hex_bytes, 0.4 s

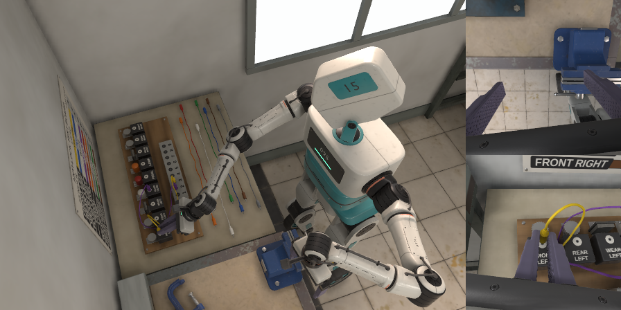R -311 1487 602, -72 69 -8, -11 0 99, 13. L 197 1296 369, 0 100 0, -45 0 89, 128. Base. Camera 1576, -2 85 53, 100 2 0

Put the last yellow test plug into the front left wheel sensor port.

7F38018217F37EA7F2FFF800800800800800800000800800800
